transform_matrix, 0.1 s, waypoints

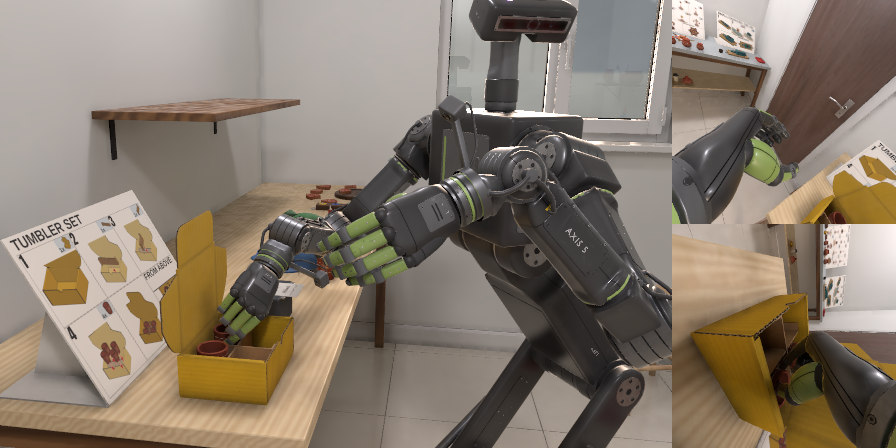R 584 24 53, 62 -18 -76, 26 97 -2, 8, tips 15 29 124, 16 62 125, 7 43 74, -10 41 66, -22 39 60. L 515 381 314, 61 -63 -48, -71 -70 1, 40, tips 15 -19 124, 21 -74 126, 4 -74 125, -12 -75 122, -27 -77 109. Base. Camera 773 1028 507, -35 -90 -24, -93 36 1
right matrix: -0.741 0.258 0.620 0.584 0.184 0.966 -0.182 0.024 -0.645 -0.021 -0.764 0.053; gripper: 0.008; thumb: 0.015 0.029 0.124; index: 0.016 0.062 0.125; middle: 0.007 0.043 0.074; ring: -0.010 0.041 0.066; little: -0.022 0.039 0.060
left matrix: 0.342 -0.712 0.613 0.515 -0.335 -0.702 -0.629 0.381 0.878 0.010 -0.478 0.314; gripper: 0.040; thumb: 0.015 -0.019 0.124; index: 0.021 -0.074 0.126; middle: 0.004 -0.074 0.125; ring: -0.012 -0.075 0.122; little: -0.027 -0.077 0.109
base: 0.000 0.000 0.000

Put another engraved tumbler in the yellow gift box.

right matrix: -0.741 0.258 0.620 0.581 0.184 0.966 -0.181 0.019 -0.646 -0.020 -0.763 0.089; gripper: 0.013; thumb: 0.015 0.027 0.124; index: 0.016 0.066 0.125
left matrix: 0.341 -0.712 0.614 0.515 -0.336 -0.702 -0.628 0.380 0.878 0.008 -0.479 0.314; thumb: 0.015 -0.019 0.125; index: 0.021 -0.075 0.126; middle: 0.004 -0.075 0.126; ring: -0.012 -0.076 0.122
base: 0.000 0.001 0.000
